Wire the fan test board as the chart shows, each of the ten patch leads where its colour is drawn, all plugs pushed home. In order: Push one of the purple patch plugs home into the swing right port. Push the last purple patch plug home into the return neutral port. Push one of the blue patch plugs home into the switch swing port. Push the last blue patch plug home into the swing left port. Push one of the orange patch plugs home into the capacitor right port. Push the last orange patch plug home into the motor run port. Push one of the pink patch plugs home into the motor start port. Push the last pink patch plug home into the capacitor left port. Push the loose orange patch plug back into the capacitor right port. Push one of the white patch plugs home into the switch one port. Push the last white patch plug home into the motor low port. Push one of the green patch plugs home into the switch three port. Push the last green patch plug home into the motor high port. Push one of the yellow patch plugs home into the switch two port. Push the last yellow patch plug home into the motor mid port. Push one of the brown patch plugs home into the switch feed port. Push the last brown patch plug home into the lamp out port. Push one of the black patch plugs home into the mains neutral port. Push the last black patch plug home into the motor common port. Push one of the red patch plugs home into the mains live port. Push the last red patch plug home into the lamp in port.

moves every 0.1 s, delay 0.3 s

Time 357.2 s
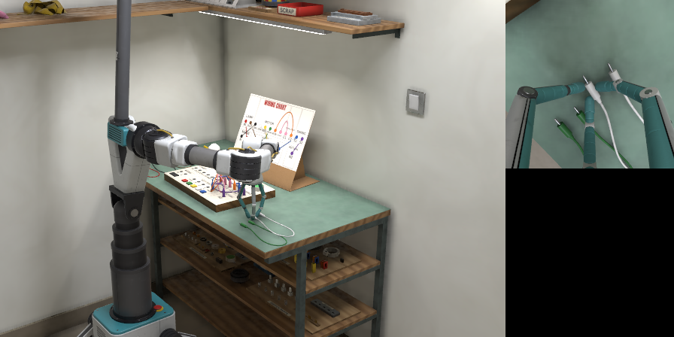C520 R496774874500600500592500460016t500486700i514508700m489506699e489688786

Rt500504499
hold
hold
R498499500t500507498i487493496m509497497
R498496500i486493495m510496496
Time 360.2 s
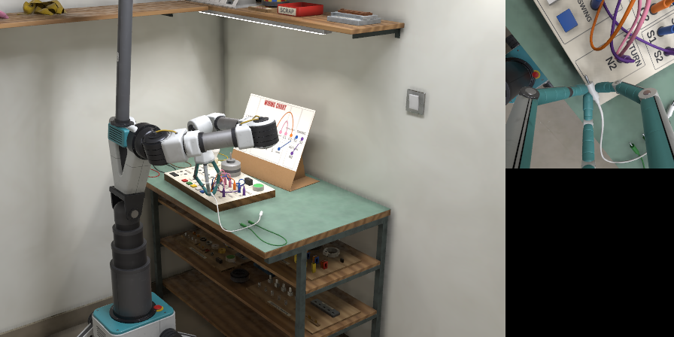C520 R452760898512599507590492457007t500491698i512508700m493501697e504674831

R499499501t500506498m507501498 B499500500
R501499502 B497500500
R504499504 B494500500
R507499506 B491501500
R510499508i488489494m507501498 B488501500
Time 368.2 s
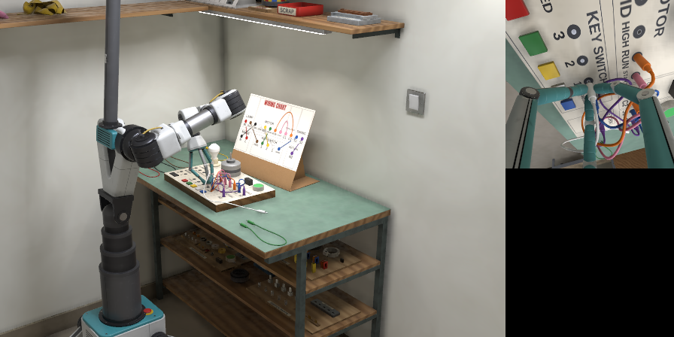C520 R447762938528592471594468489007t500491698i509507699m493504698e473663890

hold
R499501500501500500500
R499502500502500501500
R500502499505500505500
R501502498509500508500
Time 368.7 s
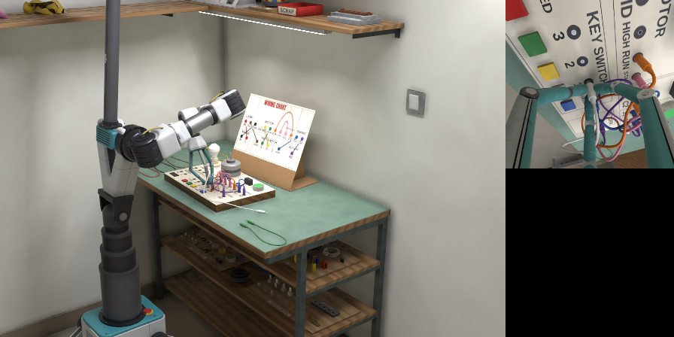C520 R447762938528592471594468489007t500491698i509507699m493504698e473663890

R502502497510500510500
R501502497509500509500
R500502498506500506500
hold
R499502500
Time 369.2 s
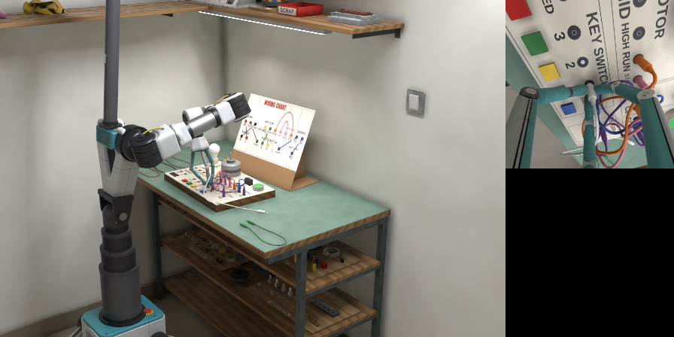C520 R447763938520596480596477486006t500491698i509508699m492503698e478664883

hold
hold
R499501500t500512496i483487492m516492493
R499499500501500501500t500505498i491492496m508497497
R500492499505500505500t500497501i501497500m499502501
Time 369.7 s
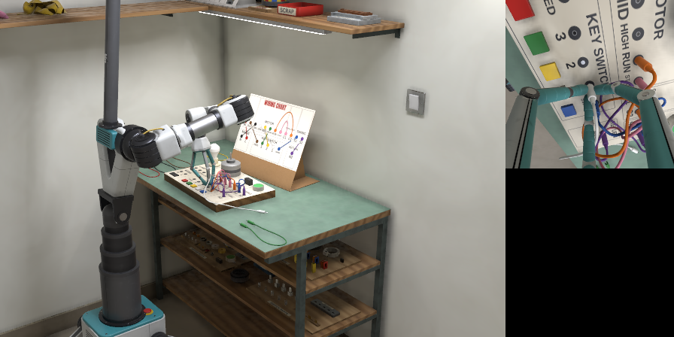C520 R447763938516597484597482485006t500491698i508508699m492503698e482665879

R502486498510500509500t500495502i504499501m496504502
R503480497513500512500t500495502i504499501m496505502
R503479497512500512500i503500500m496504501
R502485499508500508500t500499500i501500500m498502500
R500492500504500504500m500500499
hold
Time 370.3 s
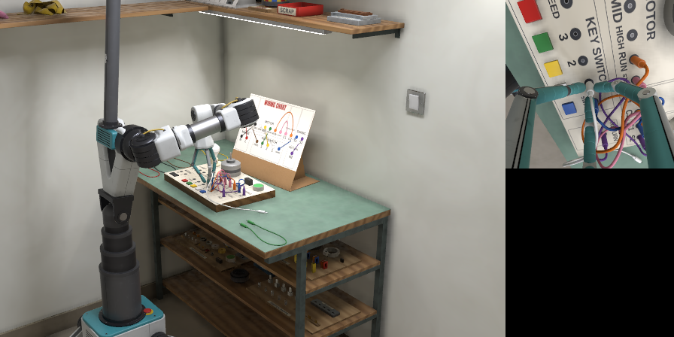C520 R447759938506600495598493484015t500486700i512507700m488507700e486666869

R498499501t500504500i497499500m503498500
Rt500506500i495498500m503498501
Ri495497500m504498501
Rt500506500i495497500m505497500
Rt500506500i495497500m506497500
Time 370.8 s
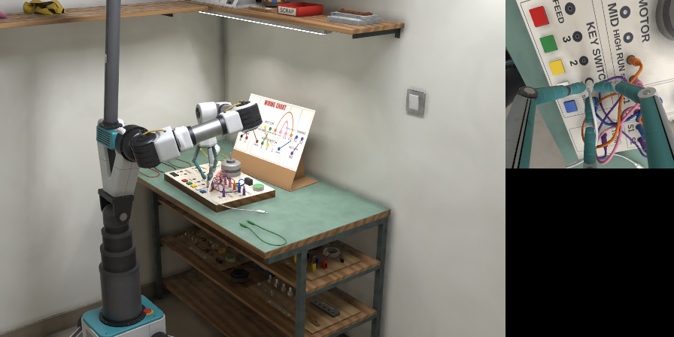C520 R447756938500600500599500484010t500489700i510506700m489506700e489667862

Rt500501500i499499500m505497500
Rt500504498i495497498m504497498
Rt500509496i489494495m510494495
hold
R499501500i490494496
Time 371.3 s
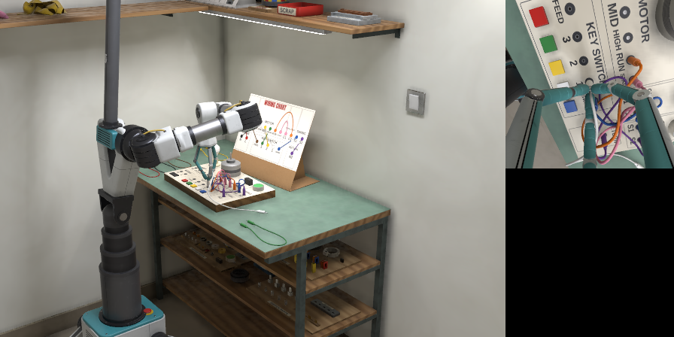C520 R447756938500600500599500484003t500492700i508504701m494504701e489667862

R499504500
R499507500
R499511500t500509497i489493496m510494496e501505501
R500514500t500510497i488493495m511493495e501505501
R500516499t500511497i487492495m512493495
R500515499
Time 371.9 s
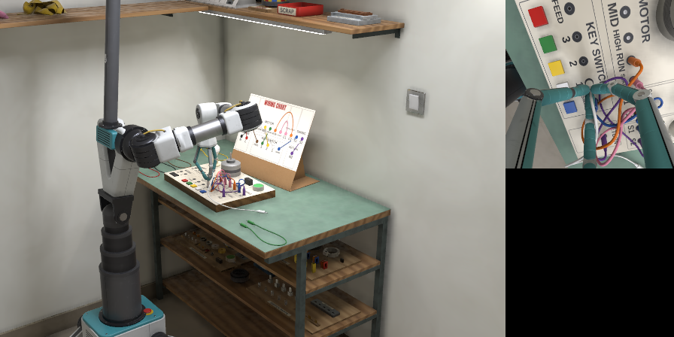C520 R447757938500600500599500484002t500493699i507504700m494504700e489667862

R501517499
hold
hold
hold
R501511499
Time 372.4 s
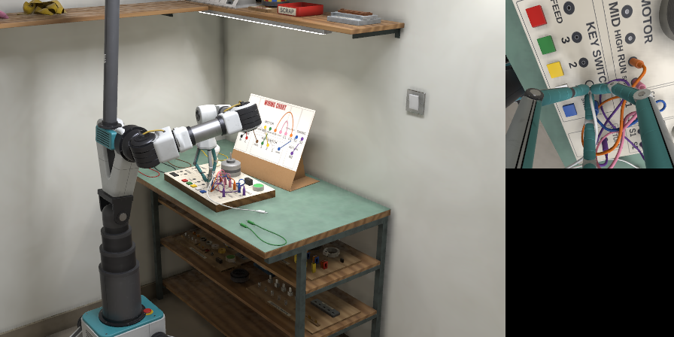C520 R447759938500600501599500484001t500493700i507504699m494503698e489668862

R501508499
R501503499t500506497i492496497m507497498
R500497499t500497499i501501499m498502500
R500493498t500491500i507505500m492506501
R499488498t500491500i508506501m491506501
R497479496i507504501
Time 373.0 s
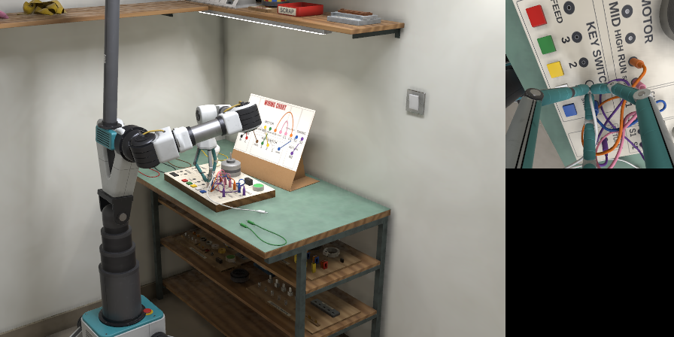C520 R447759938500600501599500484002t500492700i507503699m494503699e489668862

R496472494i503501500
R495463493
R495459493e497480488
R496460495
R497468496
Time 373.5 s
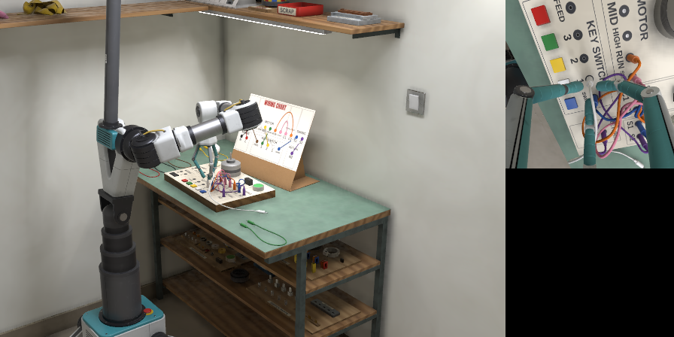C520 R447753937500600500599500484022t500482699i515509700m485509700e489665860

R498480498
hold
hold
hold
hold
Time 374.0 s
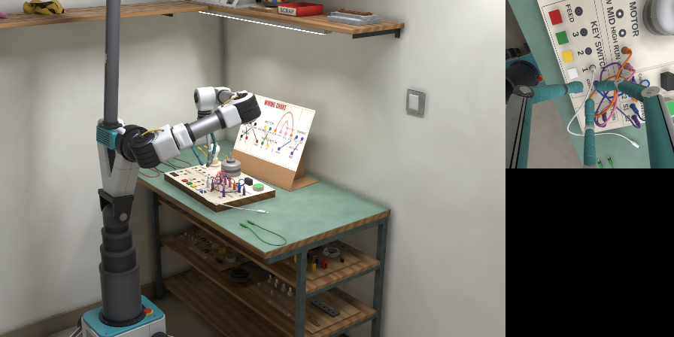C520 R446739934500600500599500484023t500482699i515509699m485509700e488658856

R502495497
R507490493500501500500
R516484486500505500500
R524481479500511500500
R535481471500520500500e505496455
R543482464500528500500e504496446
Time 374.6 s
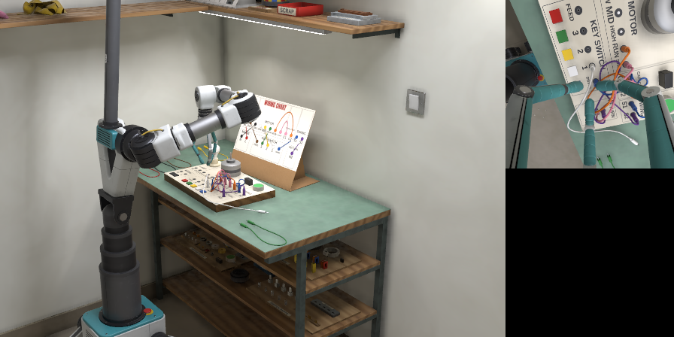C520 R447737934500600500599500483023t500482699i515509699m485509700e488657855

R550487458500536500500
R553492455500542500500
R555497454500546500500
R555499454499548500500e497509444
R554502456499548500500
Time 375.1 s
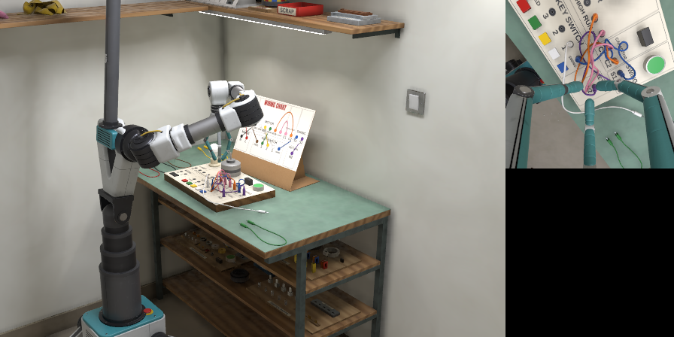C520 R465729919500600501586500449023t500482699i515509699m485509700e490656831

R552505457499549500500
R547515461499548499500
R541525466500548499500
R532539473500544499500e497518474
R526547478500539499500
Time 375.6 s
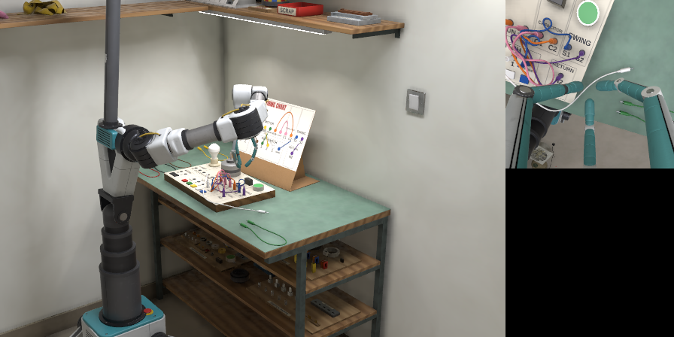C520 R487730902499600500538501408023t500482699i515509699m485509700e489660813

R519550484499531499500
R513547489500523500500
R508537493500514500500
R505527495500507500500
R502514497
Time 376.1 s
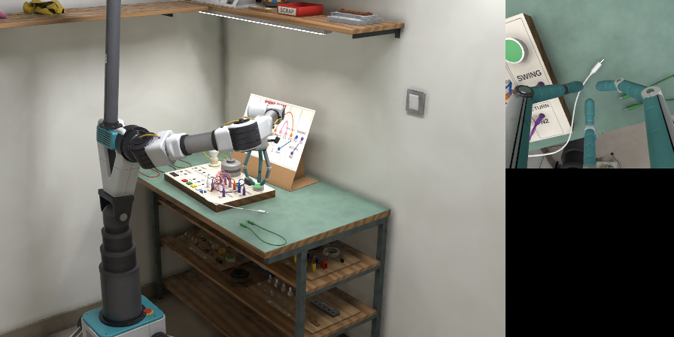C520 R502746890500600500476500403023t500482699i515509699m485509700e488668802

R500506499
hold
hold
hold
R499505500
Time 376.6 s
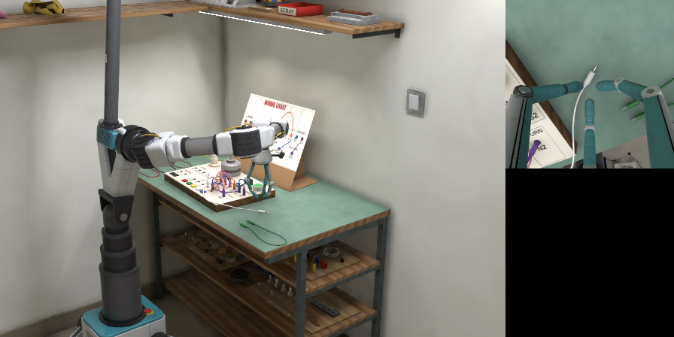C520 R505758888500600500464500407023t500482699i515509699m485509700e489672801

R498514500
R498526499
R498533499e503510502
R499533499500500499500
R499528499
R499519499
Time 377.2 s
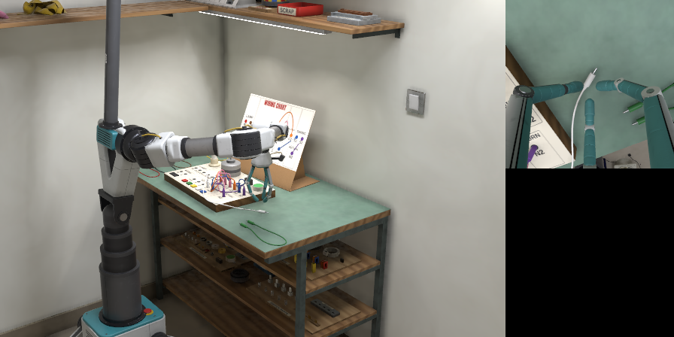C520 R505762887500600500464500407023t500482699i515509699m485509700e489674801

R498511500
R499505500
hold
hold
Rm501500500
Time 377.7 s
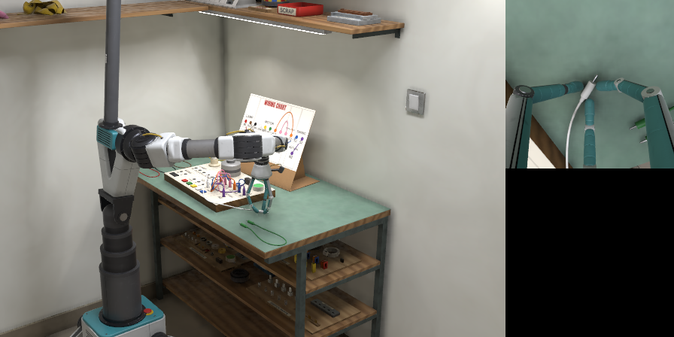C520 R505773887500600500464500407023t500482699i515509699m485509700e490677802

hold
Rt500502500i498499500m503499500
Rt500505500i496498500m504497500
Rm505497500
Rt500505500i496498500m505497500
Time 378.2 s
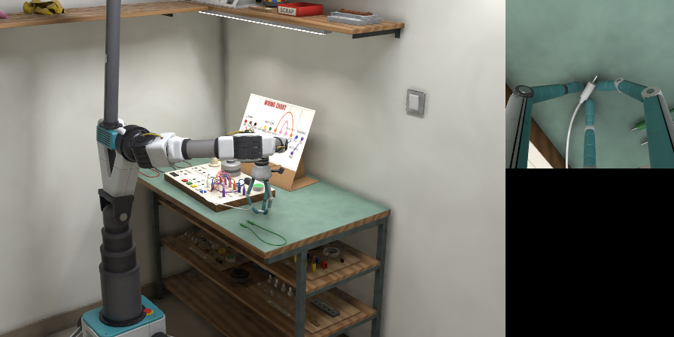C520 R505774887501600500464500407023t500482699i515509699m484509700e490677802

Rt500502499i499499499m502499499
Rt500506498i494496498m507496497
Rm508495497
Ri494496498
hold
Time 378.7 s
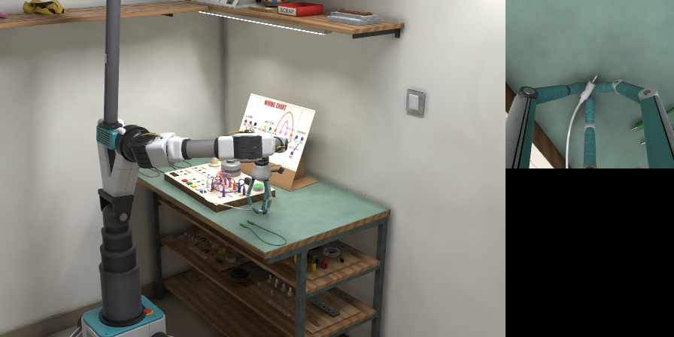C520 R505774887500600500464500407016t500486700i512508700m487508700e490677802

hold
R498497500t500509497i492494497m507494497
R498495501i491493496m508493496
R497488501t500510496m509493496
R495479502500502500500t500510497
R492467503501505499500
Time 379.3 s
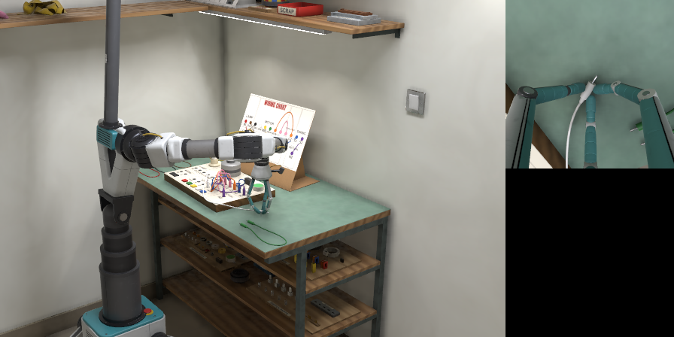C520 R505774887501600500464500407010t500486699i508507698m492507698e490677802

R489456504501508499500e495486494
R487444506502511498500e493480492
R483437507502513498500
R478438509502515497500
R472443512502517497500
